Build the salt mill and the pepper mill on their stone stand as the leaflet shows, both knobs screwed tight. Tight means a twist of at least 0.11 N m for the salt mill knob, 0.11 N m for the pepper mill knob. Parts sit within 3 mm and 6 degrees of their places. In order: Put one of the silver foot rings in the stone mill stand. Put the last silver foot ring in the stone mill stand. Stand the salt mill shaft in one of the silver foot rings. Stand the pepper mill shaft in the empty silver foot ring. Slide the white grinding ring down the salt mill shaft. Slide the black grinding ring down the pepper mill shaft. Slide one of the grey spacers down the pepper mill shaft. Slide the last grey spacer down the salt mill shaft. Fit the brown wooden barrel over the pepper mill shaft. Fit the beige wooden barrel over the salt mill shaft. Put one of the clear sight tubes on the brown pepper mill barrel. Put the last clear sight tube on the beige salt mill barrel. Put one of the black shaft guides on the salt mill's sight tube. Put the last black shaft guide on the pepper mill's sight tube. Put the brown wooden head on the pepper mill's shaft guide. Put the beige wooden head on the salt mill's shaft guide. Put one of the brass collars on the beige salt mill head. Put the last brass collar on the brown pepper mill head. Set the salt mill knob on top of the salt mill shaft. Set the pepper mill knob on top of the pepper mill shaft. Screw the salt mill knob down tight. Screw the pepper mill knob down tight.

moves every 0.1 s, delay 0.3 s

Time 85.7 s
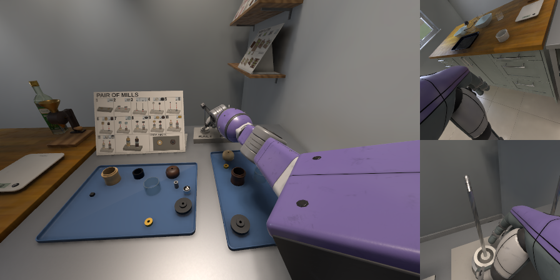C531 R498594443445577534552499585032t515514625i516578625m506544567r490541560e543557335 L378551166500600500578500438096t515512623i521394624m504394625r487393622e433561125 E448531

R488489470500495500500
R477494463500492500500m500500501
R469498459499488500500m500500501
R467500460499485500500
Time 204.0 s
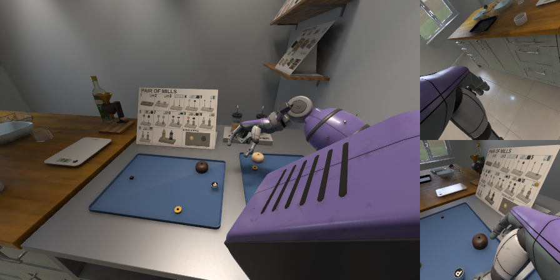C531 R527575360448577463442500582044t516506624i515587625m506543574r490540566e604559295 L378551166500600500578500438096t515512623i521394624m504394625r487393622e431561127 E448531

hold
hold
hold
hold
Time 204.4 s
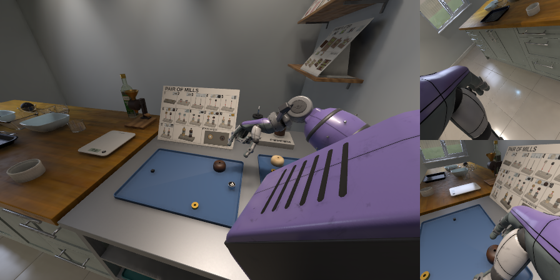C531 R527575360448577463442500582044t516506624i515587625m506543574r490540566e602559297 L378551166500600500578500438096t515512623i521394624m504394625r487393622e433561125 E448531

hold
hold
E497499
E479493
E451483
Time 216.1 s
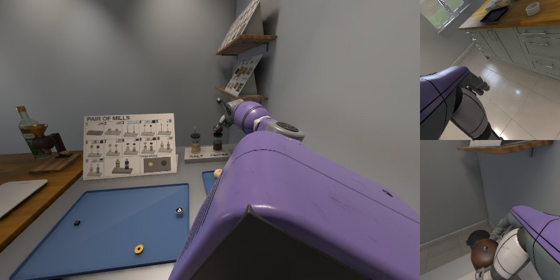C523 R515572452445576533554503584032t515514624i515577625m506545563r490543556e550543343 L409554123500600500596500471096t515512623i521394624m504394625r487393622e475564106 E427524

hold
hold
Rt501508499i500493499
Rt500499500i500499500
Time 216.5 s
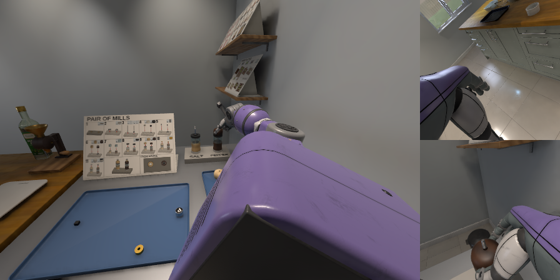C523 R515574452445576533554503584032t515514624i515577625m506545563r490543556e550543343 L409554123500600500596500471096t515512623i521394624m504394625r487393622e475564106 E427524

Ri500501500
Rt500498500i500502500
Rt500499500i500502500
Rt500498500i500503500
R503497498t500493500i500508500m500499504r500498504
R506492496t500495500m500498507r500499505
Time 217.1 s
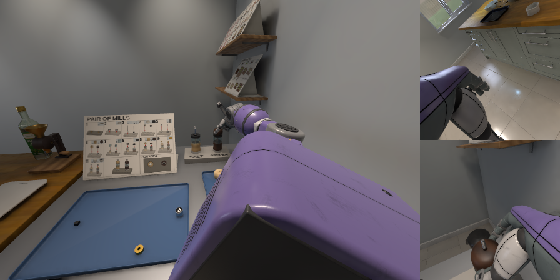C523 R515574452445576533554503584035t515512624i515579626m506545563r490543556e550543343 L409554123500600500596500471096t515512623i521394624m504394625r487393622e475564106 E427524

R511484493m500498507r500499505
R515480489m500499507r500499505
R516483483m500500505r500499505
R513490478r500499504
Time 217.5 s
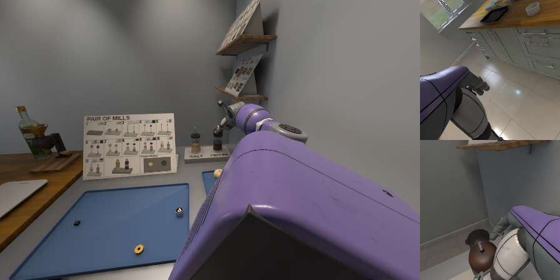C523 R517571450445576533554503584043t515507624i515586626m506543569r490542561e553544341 L409554123500600500596500471096t515512623i521394624m504394625r487393622e475564106 E427524

R509501469500501500500
R505511461500502500500e535515474
R503518456500503500500e534515471
R502522452500503500500e532515469
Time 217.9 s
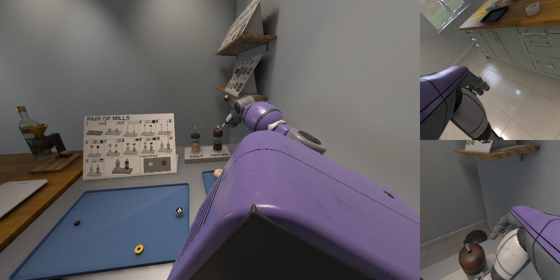C523 R523566442445576534554502584044t515506624i515587626m506543574r490541565e560547338 L409554123500600500596500471096t515512623i521394624m504394625r487393622e475564106 E427524

R500523451500503500500e528514469
R500525450499503500500
R501523452499503500500
R501524451499503500500
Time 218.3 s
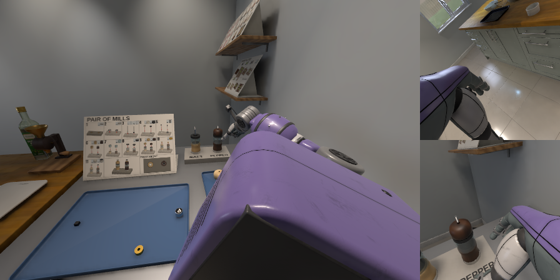C523 R524575421448576538559501580044t515506624i515587626m506543574r490540566e578555322 L409555123500600500596500471096t515512623i521394624m504394625r487393622e475564106 E427524

R500523454500503500500e516513469
R500522457500502500500
R497523467499501500500
R494524478499501500500
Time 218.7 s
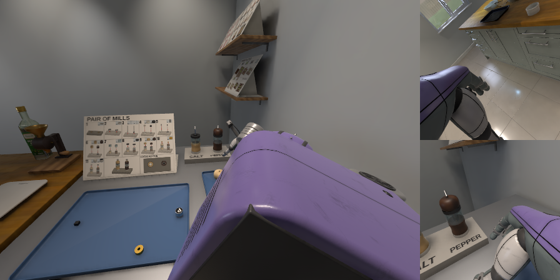C523 R525583403450576541563500578044t515506624i515587626m506543574r490540566e584561312 L409554123500600500596500471096t515512623i521394624m504394625r487393622e475564106 E427524

R491523490
R490521498e495507503
R492515502e496503505
R495509503e497501505
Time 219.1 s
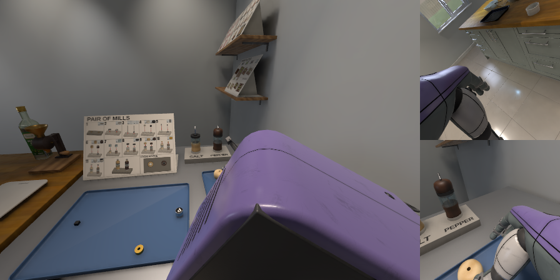C523 R523593390451576542565500576044t515506624i515587626m506543574r490540566e587567302 L409554123500600500596500471096t515512623i521394624m504394625r487393622e475564106 E427524

R498504502
hold
hold
hold
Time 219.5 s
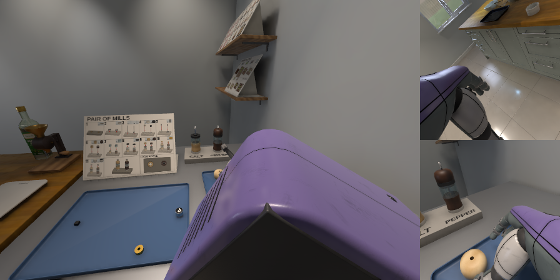C523 R521598391451576542565500576044t515506624i515587626m506543574r490540566e586568303 L409554123500600500596500471096t515512623i521394624m504394625r487393622e475564106 E427524

R497504502
R495508504
R491512507500501499500
R489516509
R489516509
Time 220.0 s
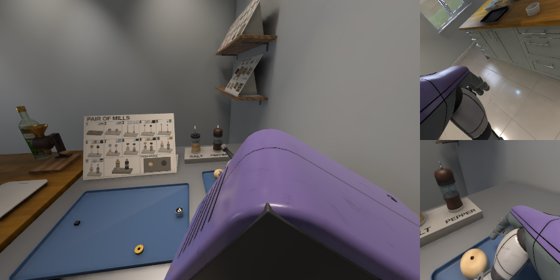C523 R520599392451576542565500576044t515506624i515587626m506543574r490540566e585569304 L409554123500600500596500471096t515512623i521394624m504394625r487393622e475564106 E427524

R491514508
R494510505
R496506503
hold
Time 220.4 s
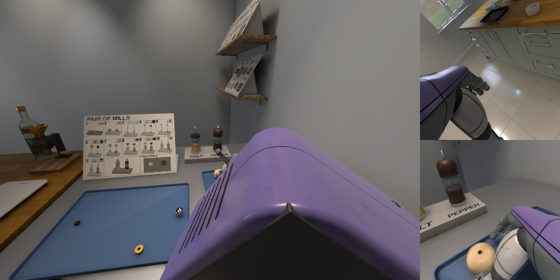C523 R516605395452577542566500576044t515506624i515587626m506543574r490540566e582572308 L409554123500600500596500471096t515512623i521394624m504394625r487393622e475564106 E427524

hold
hold
Rt500505500i500495500
Rt500510500i500489500
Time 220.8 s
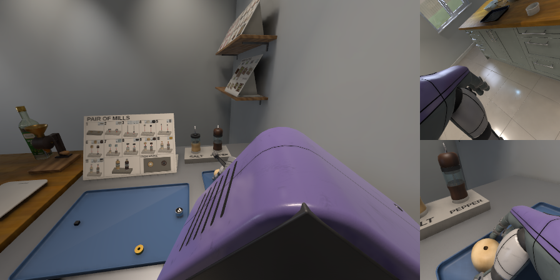C523 R514608396452577542566500575044t515506624i515587626m506543574r490540566e580573310 L409554123500600500596500471096t515512623i521394624m504394625r487393622e475564106 E427524

Rt500503500i500497500
Rt501508500i501493500m500500498r500500498
Rt500498500i500497500m500500501r500500501
Rt500503500i500494500m500500501r500499500
Rt500508499i500490499m500500498r500500498
Rt501515498i501487498
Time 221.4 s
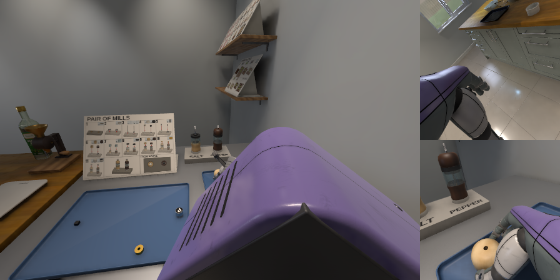C523 R514608396452577542566500575033t515514625i516579626m506543573r490540565e580573310 L409554123500600500596500471096t515512623i521394624m504394625r487393622e475564106 E427524

Rr500500497
Rt501517498i501485497m500500497r500500497
Rt501516498m500500497
R500499500m500500497r500500497
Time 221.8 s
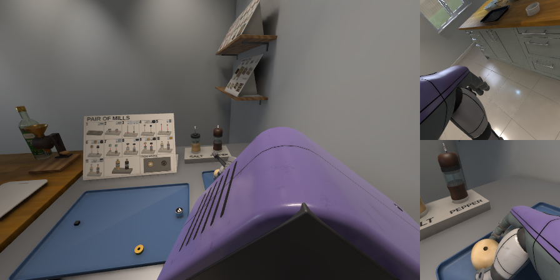C523 R514608396452577542566500575031t515514624i515577626m506543571r490540563e580573310 L409554123500600500596500471096t515512623i521394624m504394625r487393622e475564106 E427524

R500495500m500500497r500501497e501495502
R500490500e502492503
R499487501t500515498m500500497r500501497
R499485504
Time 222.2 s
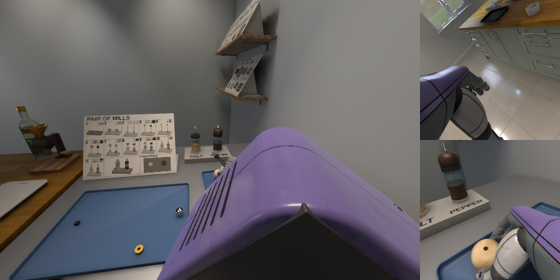C523 R514607396452577542566500575031t515514624i514576625m506544568r490540559e580572310 L409554123500600500596500471096t515512623i521394624m504394625r487393622e475564106 E427524

R496481510m500500497r500501498
R493477518500501500500
R488471527500502500500
R486467533500503500500m500502499r500501500e479483533
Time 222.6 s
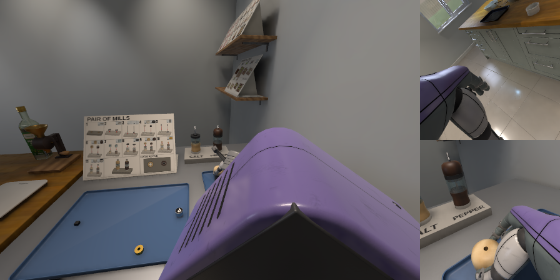C523 R514600398452577542566500575031t515514624i514576625m506544564r490542557e579570312 L409555123500600500596500471096t515512623i521394624m504394625r487393622e475564106 E427524

R484463536500503500500e476480534
R484462536500504500500e473479533
R484461537500504500500e471477531
R485463536500504500500
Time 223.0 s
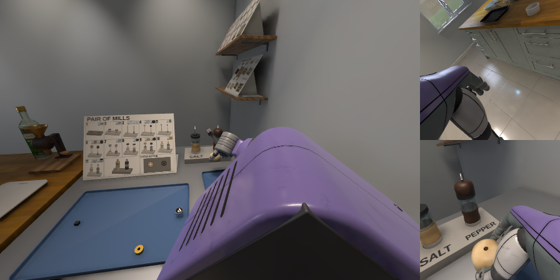C523 R508587412453577543568500573032t514514624i514576625m506545563r490543556e571564325 L409554123500600500596500471096t515512623i521394624m504394625r487393622e475564106 E427524

R484462537501504500500
R484463536501504499500
R485466533501503499500
R485472529501503500500
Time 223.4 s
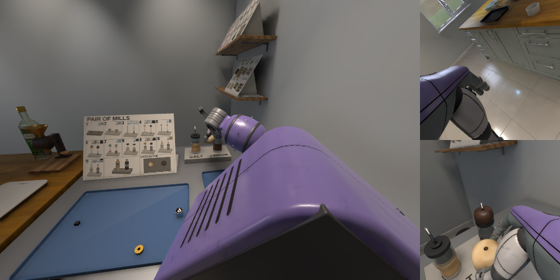C523 R501570428455577546572501569032t514514624i514576625m506546563r490543556e557553338 L409555123500600500596500471096t515512623i521394624m504394625r487393622e475564106 E427524

R485483524
R483493519
R487501512
R492503506
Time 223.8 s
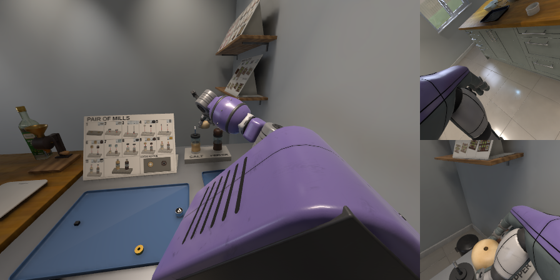C523 R494558441457577548575500567032t514514624i514576625m506546563r490543556e543542345 L409555123500600500596500471096t515512623i521394624m504394625r487393622e475564106 E427524

R497503502
hold
hold
hold
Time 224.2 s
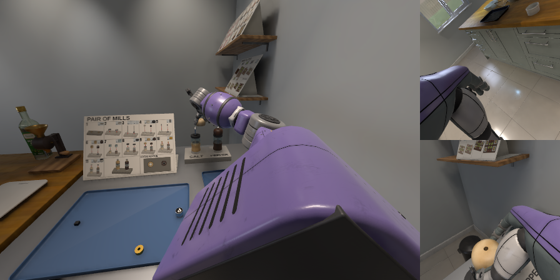C523 R490559444458577548575500566032t514514624i514576625m506546563r490543556e538538346 L409555123500600500596500471096t515512623i521394624m504394625r487393622e475564106 E427524

R496500502
R492500504
R488501505499500501500
R487502507499500502500
R488501506
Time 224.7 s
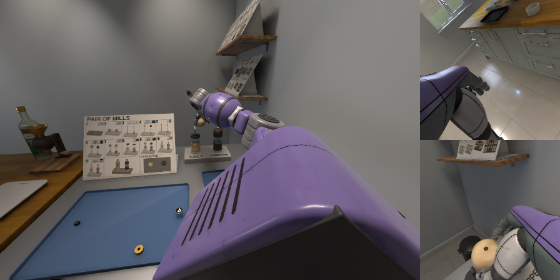C523 R490559444458577548575500566032t514514624i514576625m506546563r490543556e537538347 L409555123500600500596500471096t515512623i521394624m504394625r487393622e475564106 E427524

R490501504500500501500
R494502503
R497504502t499515498i502486498
R499505501
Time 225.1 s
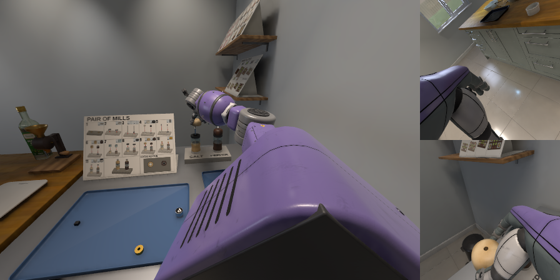C523 R484560447456576547575502566032t514514624i514576625m506546563r490543556e530533347 L409555123500600500596500471096t515512623i521394624m504394625r487393622e475564106 E427524

R500505500
R500505500
R500504500t502514499
R500502500499500500500t502513499i502486498
